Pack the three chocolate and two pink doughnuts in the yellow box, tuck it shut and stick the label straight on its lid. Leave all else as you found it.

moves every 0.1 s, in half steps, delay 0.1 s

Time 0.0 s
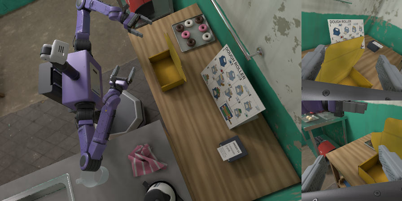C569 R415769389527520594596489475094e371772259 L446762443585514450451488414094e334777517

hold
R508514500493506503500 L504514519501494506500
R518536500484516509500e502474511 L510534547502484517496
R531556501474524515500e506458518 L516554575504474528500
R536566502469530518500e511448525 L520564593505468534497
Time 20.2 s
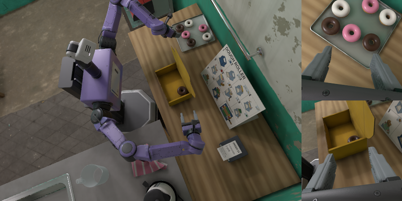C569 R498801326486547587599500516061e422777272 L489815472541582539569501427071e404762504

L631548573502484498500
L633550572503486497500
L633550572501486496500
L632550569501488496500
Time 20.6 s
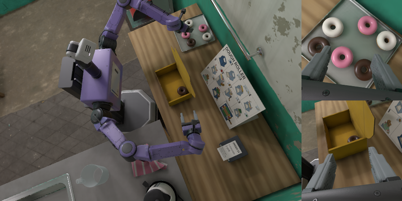C569 R498801326486547587599500516061e422777272 L509822484538582543575501433074e417764497

L632550569500488498500
L625548565502488498500
L592536548
L553522527
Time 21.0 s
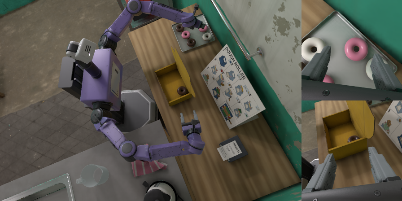C569 R498801326486547587599500516061e422777272 L529829494535582546579501439074e431772486

L521508509501498496500
hold
hold
hold
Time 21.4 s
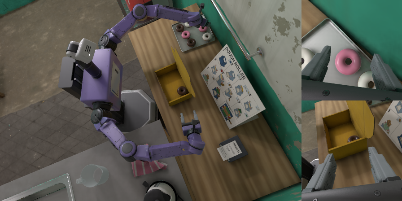C569 R498801326486547587599500516061e422777272 L533831496535581547580500440074e433774484

L502540502
L499578504
L497600503
L498592502
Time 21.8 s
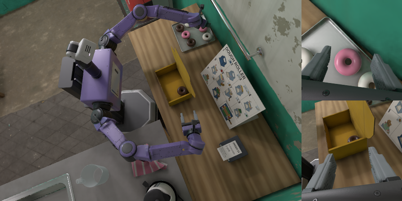C569 R498801325486547587599500516061e422777272 L534835496535581547580500440074e433776484

L500562500
L498532500
hold
L498502500500500500491
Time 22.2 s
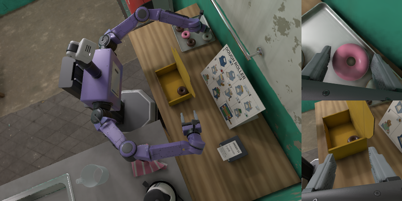C569 R498801326486547587599500516061e422777272 L534848497535581547580500440074e434781484

hold
hold
hold
L500500500500500500490
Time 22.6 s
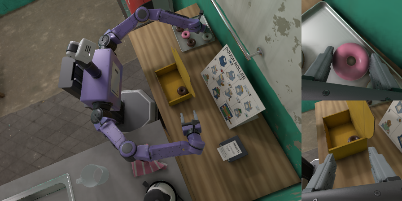C569 R498801326486547587599500516061e422777272 L533848497535581547580500440065e434781485

hold
hold
hold
hold
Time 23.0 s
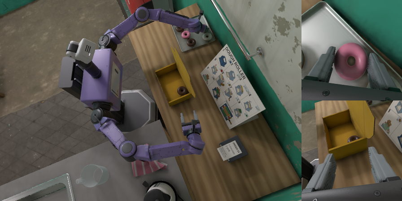C569 R498801326486547587599500516061e422777272 L533848497535581547580500440058e434781484

hold
L498454500
L493414496
L469394483500504500500
L438408465500508500500
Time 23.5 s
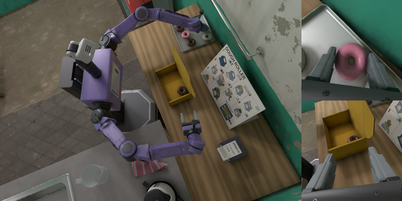C569 R498801326486547587599500516061e422777272 L533843497535581547580500440056e434778485

L407436448500512500500
L387458439500514500500
L374472432500514502500
L369476429500514502500
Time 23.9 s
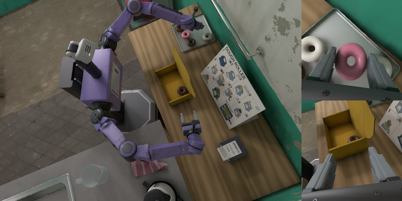C569 R498801326486547587599500516061e422777272 L522830490538581545577500436056e424769493

L367476427500516502500
L369476425500516502500
L370474423500516502500
L375472420500516502500
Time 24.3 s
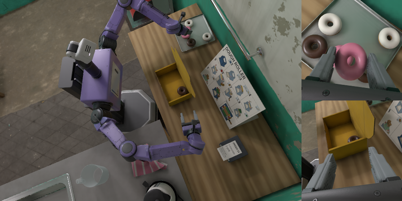C569 R498801326486547587599500516061e422777272 L499826478542581541570500429056e408764504

L377468417499516504500
L380466413499518504500
L383462410499518504500
L390462407500518502500
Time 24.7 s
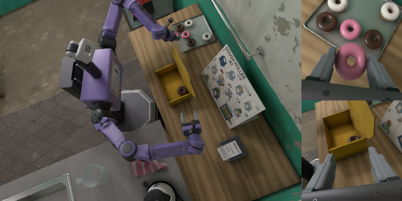C569 R498801326486547587599500516061e422777272 L482822466545581538564500423056e401763506

L405466402500518502500
L425474397500518502500
L457488390499518504500
L488502382499518504500
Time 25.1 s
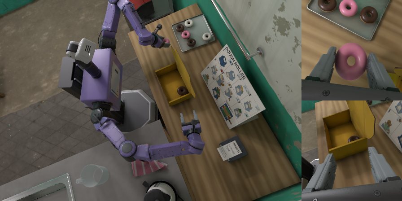C569 R498801326486547587599500516061e422777272 L465815449548581532555500417056e400757504

L522516376497518503500
L546528369498518502500
L562534364498518502500
L567538361498520502500
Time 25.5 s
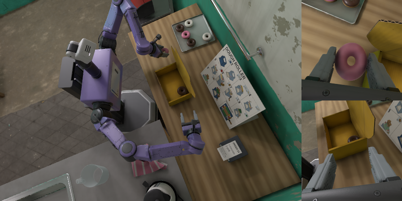C569 R498801326486547587599500516061e422777272 L468818431550582528548501412056e414751489

L568538362498520502500
L565536367496520501500
L549526402
L527516443
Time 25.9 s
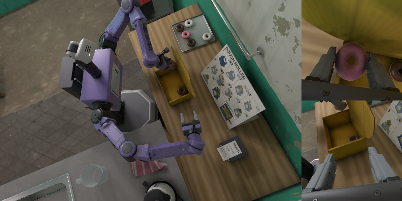C569 R498801326486547587599500516061e422777272 L477822412551583523540502408056e425751476

hold
hold
L500500498
hold
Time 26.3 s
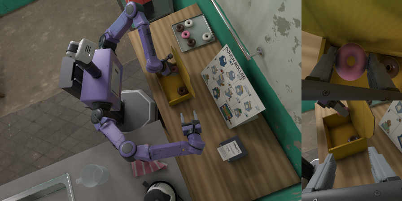C569 R498801326486547587599500516061e422777272 L480824405552583521537500407056e429753470

L500520498
L502556500
L502590500500502498500
L502608500
